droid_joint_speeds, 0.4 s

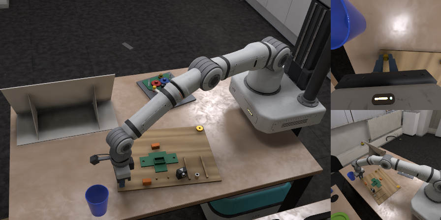R joints -21 76 39 0 65 -159, 762 263 37, 0 0 -100, 0 -100 0, 14. Torso joints 486. Base. Camera 895 994 1076, -27 -69 -67, -95 30 6

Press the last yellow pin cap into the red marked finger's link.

[0.15, -0.60, 1.03, 0.02, -0.43, 0.08, 1.00, 0.000, 0.000, 0.000, 0.000]
